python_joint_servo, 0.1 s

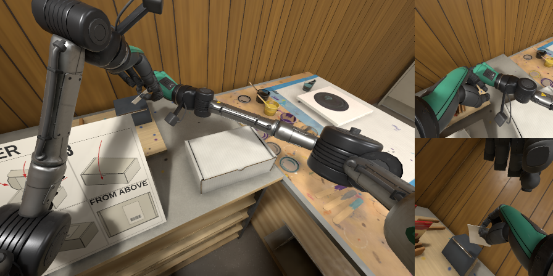R joints 65 26 -69 77 -14 2 77, 663 62 193, 52 60 -61, 42 44 79, 0, tips 16 43 123, 17 53 124, 7 45 63, -10 43 56, -22 42 51. L joints 52 5 -27 109 19 -104 53, 534 2 279, 6 -40 -92, -99 -13 -1, 0, tips 15 -37 125, 16 -57 126, 6 -43 74, -10 -40 66, -22 -40 59. Torso joints 261. Base. Head -13 40. Camera 129 -20 516, 67 -18 -72, -23 -97 2
right.servo_j([1.138, 0.462, -1.211, 1.343, -0.241, 0.043, 1.339])
right.gripper.move(0.000)
right.move_thumb(0.016, 0.043, 0.123)
right.move_index(0.017, 0.053, 0.124)
right.move_middle(0.007, 0.045, 0.063)
right.move_ring(-0.010, 0.043, 0.056)
right.move_little(-0.022, 0.042, 0.051)
left.servo_j([0.915, 0.080, -0.471, 1.904, 0.337, -1.817, 0.932])
left.gripper.move(0.000)
left.move_thumb(0.015, -0.037, 0.125)
left.move_index(0.016, -0.057, 0.126)
left.move_middle(0.006, -0.043, 0.074)
left.move_ring(-0.010, -0.040, 0.066)
left.move_little(-0.022, -0.040, 0.059)
torso.move(0.261)
base.move(0.000, 0.000, 0.000)
head.move(-0.231, 0.699)

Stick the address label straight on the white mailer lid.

right.servo_j([1.087, 0.653, -1.200, 1.573, -0.217, -0.002, 1.351])
right.move_thumb(0.017, 0.053, 0.119)
right.move_index(0.019, 0.043, 0.119)
right.move_ring(-0.011, 0.042, 0.056)
left.move_thumb(0.015, -0.037, 0.124)
left.move_index(0.016, -0.056, 0.125)
left.move_middle(0.006, -0.044, 0.074)
left.move_little(-0.021, -0.040, 0.060)
